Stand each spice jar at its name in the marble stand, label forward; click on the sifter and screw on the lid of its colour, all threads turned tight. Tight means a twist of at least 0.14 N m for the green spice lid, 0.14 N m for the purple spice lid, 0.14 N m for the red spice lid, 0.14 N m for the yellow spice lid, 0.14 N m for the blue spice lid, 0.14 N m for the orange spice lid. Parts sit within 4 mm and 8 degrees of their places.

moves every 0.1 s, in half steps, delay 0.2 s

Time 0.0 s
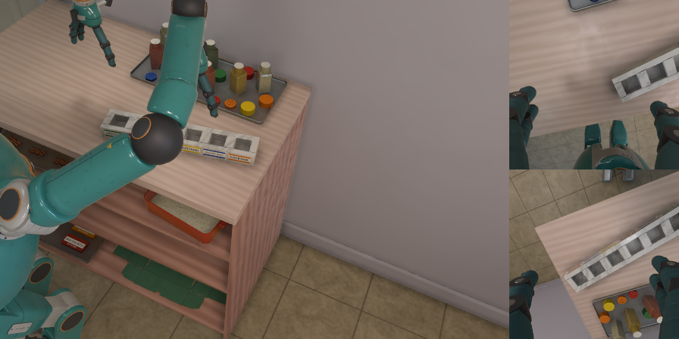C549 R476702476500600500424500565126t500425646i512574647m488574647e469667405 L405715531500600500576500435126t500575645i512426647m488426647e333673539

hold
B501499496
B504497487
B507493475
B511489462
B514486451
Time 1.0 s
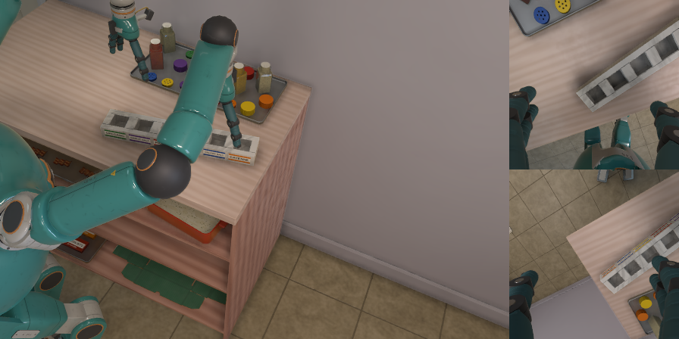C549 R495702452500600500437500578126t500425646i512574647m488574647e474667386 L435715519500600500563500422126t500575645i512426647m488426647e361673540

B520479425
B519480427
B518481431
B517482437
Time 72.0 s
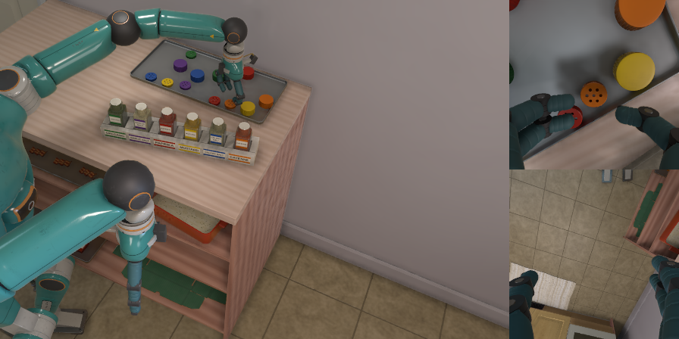C549 R467702360500600500504500600126t500425646i512574647m488574647e405667323 L499758543499600500549500413041t500531630i512473630m488472630e425701538

L501518501t500501501i500497501m500497501
L503530500
L501538499
L500538500
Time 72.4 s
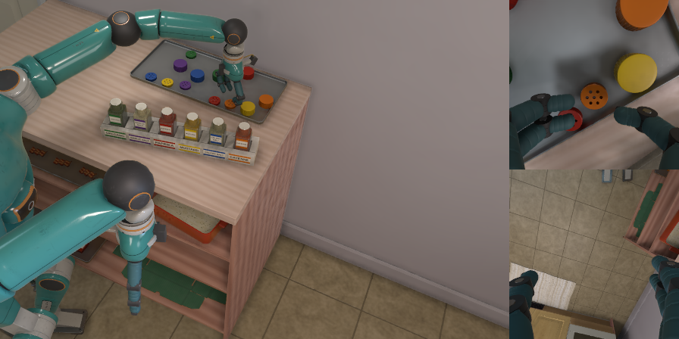C549 R466702360500600500504500600126t500425646i512574647m488574647e405667323 L500760543499600500549500413040t500529629i512472630m488472630e426702538

L500530500
L500518500
L500508500
L500508500500500500500
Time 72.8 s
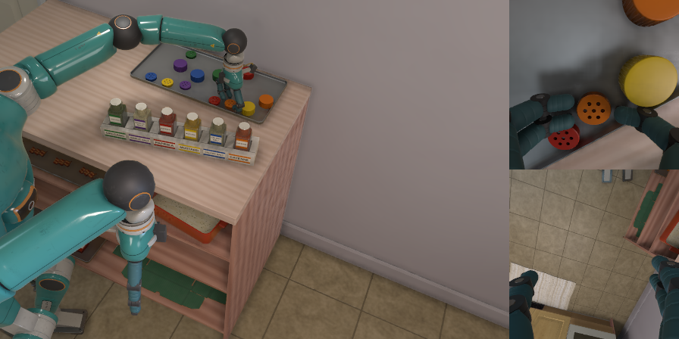C549 R467702360500600500504500600126t500425646i512574647m488574647e405667323 L500768543499600500549500413039t500529630i512472630m488472630e426705538

hold
Lt500501500
Lt500494500i500505500m500505500
hold
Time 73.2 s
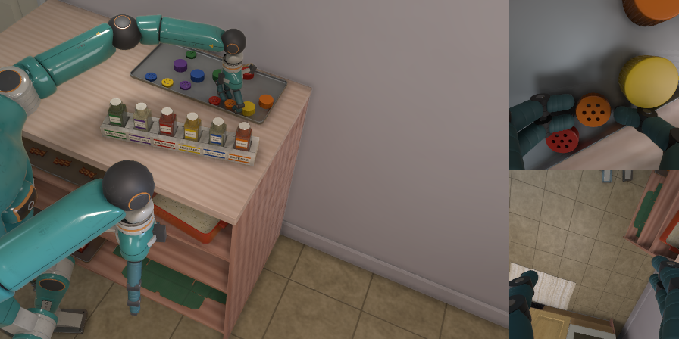C549 R466702360500600500504500600126t500425646i512574647m488574647e405667323 L500768543500600499549499413039t500529629i512472630m488472630e425705539

Li500505500m500505500
Li500505500m500505500
Lt500503500i500500501m500501500
Lt500499499i500502499m500502499
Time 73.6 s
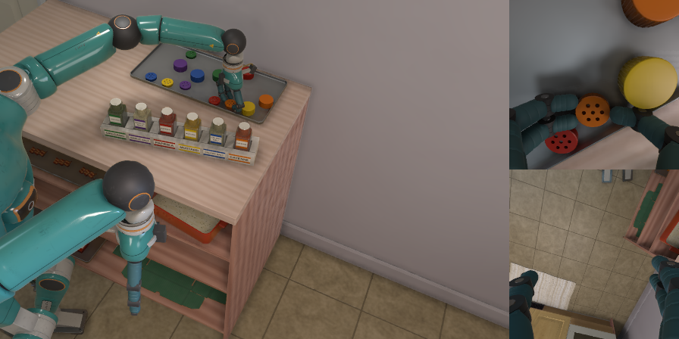C549 R466702360500600500504500600126t500425646i512574647m488574647e406667323 L500768543501600498550498413031t500524629i512476630m488476631e426705539

Lt500495498i500504498m500505498
Lt500492497i500506497m500506497
hold
Lt500492497i500508497m500508497
Lm500508498
Lt500492498
hold
L500494497t500493498i500507497m500507498
L500474494501500501500t500494498m500506498
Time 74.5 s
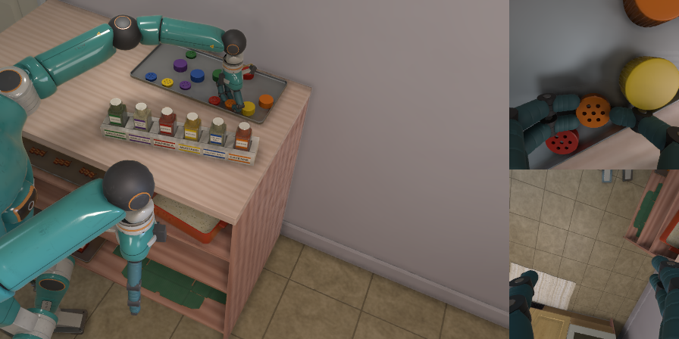C549 R466702360500600500504500600126t500425646i512574647m488574647e405667323 L500768543500600499550499413029t500524628i512478630m488478630e426705539

L504452481t500495498i500505498m500504498
L507434463501498499500t500496499i500503499m500503499
L511430447500496500500t500497499
L513434433m500502499
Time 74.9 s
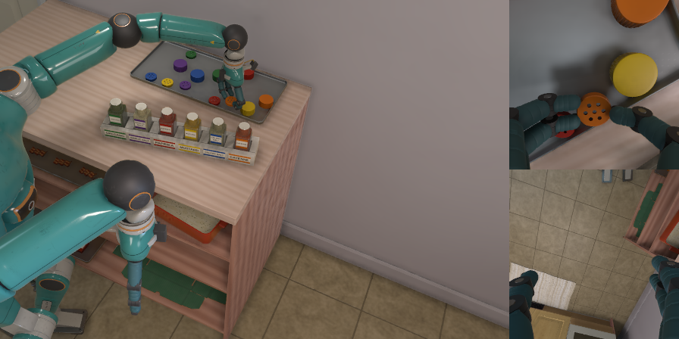C549 R467702360500600500504500600126t500425646i512574647m488574647e405667323 L501761540500600500550500413029t500524629i512478630m488478630e426703538

L515440422500496500500
L517444414500496500500i500502499e524466454
L518446407500496500500e526468445
L519450403500494500500
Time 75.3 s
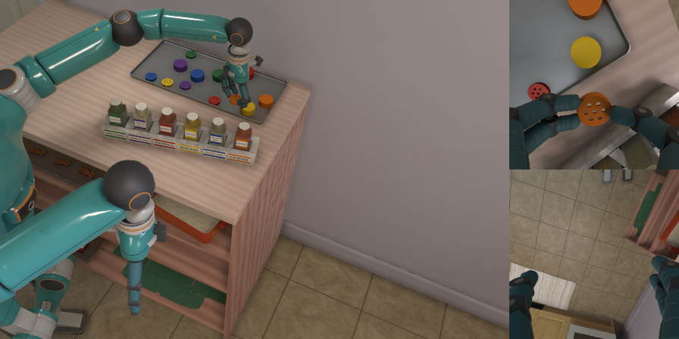C549 R467702360500600500504500600126t500425646i512574647m488574647e406667323 L504747525500600500552500415029t500524629i512479630m488478630e429697532

L519454403500494500500
L519456406500494500500
L515466422
L511476444500498500500
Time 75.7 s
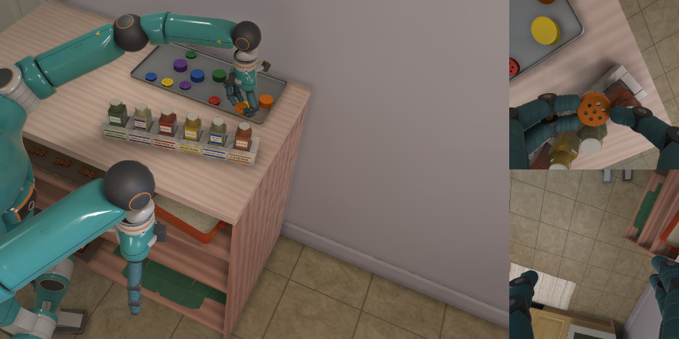C549 R467702360500600500504500600126t500425646i512574647m488574647e406667323 L508736504500600500556500417029t500524629i512478630m488478630e435691519

L507486469
hold
L500500500
hold
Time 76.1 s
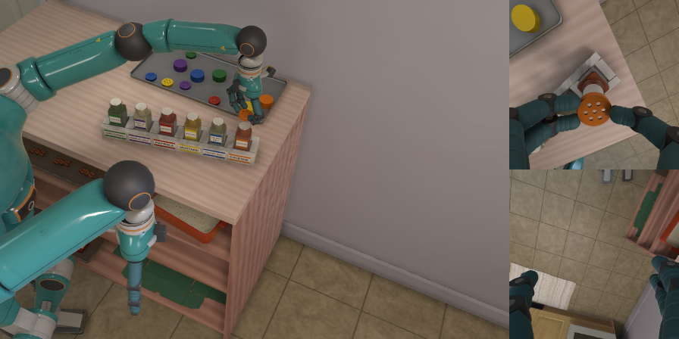C549 R466702360500600500504500600126t500425646i512574647m488574647e406667323 L510731493500600500557500418029t500524629i512478630m488478630e439689507

hold
L499510501499500499500
L500522503496500499500
L500530503496500499500
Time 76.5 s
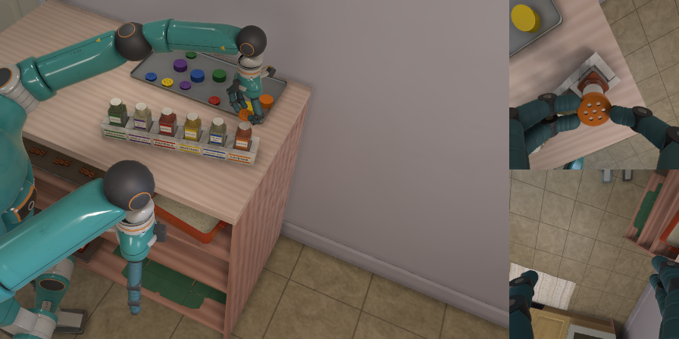C549 R466702360500600500504500600126t500425646i512574647m488574647e405667323 L510731493500600500557500418029t500524629i512478630m488478630e439689507

L500534500499500499500
L500534500
L500530503
L500522500
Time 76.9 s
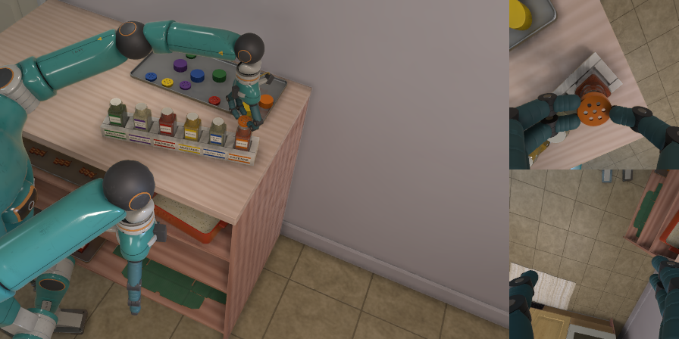C549 R467702360500600500504500600126t500425646i512574647m488574647e405667323 L510738493501600498557498418029t500524629i512478630m488478630e438692512

L500516500
hold
hold
Lt500496498m500503499
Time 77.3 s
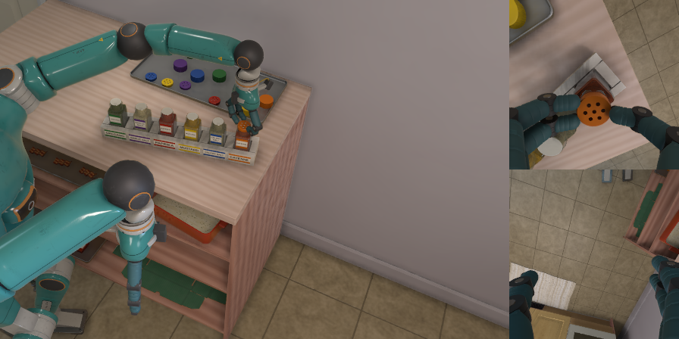C549 R466702360500600500504500600126t500425646i512574647m488574647e405667323 L510742493501600498557498418029t500524629i512478630m488478630e438694514

Li500504499
Li500503499
Lt500499500i500501500m500501500
L501498501t500501500i500499500m500499500
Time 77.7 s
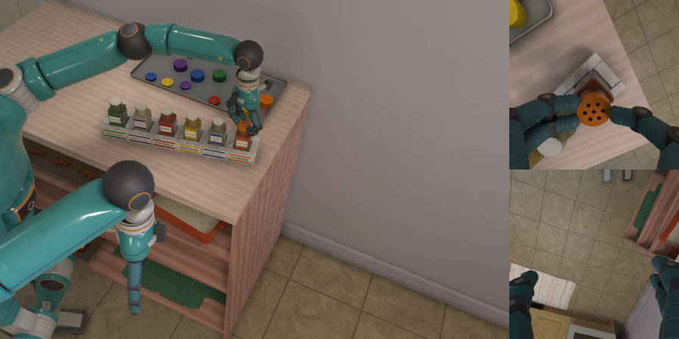C549 R466702360500600500504500600126t500425646i512574647m488574647e405667323 L510742493501600498557498418029t500524628i512478630m488478630e438694514

L501494501t500503500i500498500m500498500
L500490500t500504500i500496500m500496500
L499486499501500501500t500504500i500496500m500496500
L497486497503500503500
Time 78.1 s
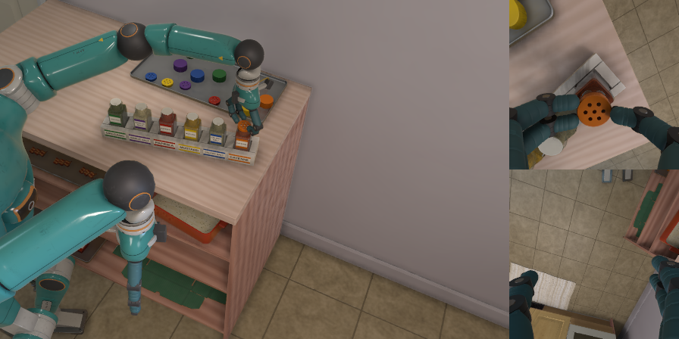C549 R467702360500600500504500600126t500425646i512574647m488574647e405667323 L510741494501600498557498418032t500526629i512477630m488477631e438694513

L499492499503500503500t500501501i500498500m500498500
hold
Li500499500
hold
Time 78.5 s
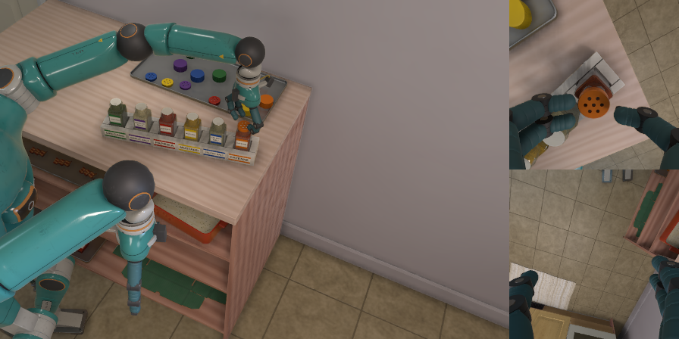C549 R466702360500600500504500600126t500425646i512574647m488574647e405667323 L510739493500600500557500418039t500529629i512473630m488473631e439693511

Lt500494500i500504500m500504500
Lt500487500i500512500m500512500
L500502500i500512500m500512500
Lt500491500i500511500m500511500
L500504500t500495500i500505500m500505500
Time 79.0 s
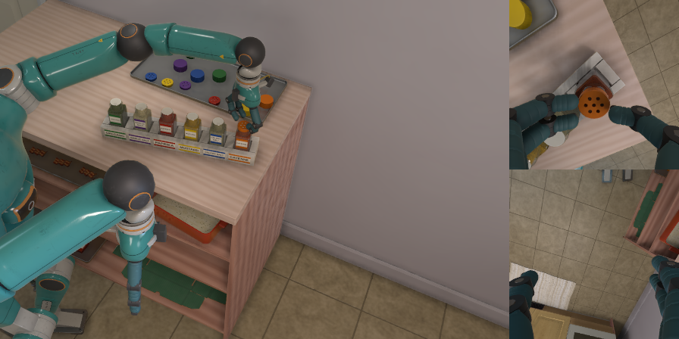C549 R466702360500600500504500600126t500425646i512574647m488574647e405667323 L510739493500600500557500418025t500521630i512479631m488479631e439693511

Lt500505499i500501499m500502499
L500504500t500497496i500508497m500508496
Lt500498500i500502500m500502500
L500504500t500493497i500505498m500505498
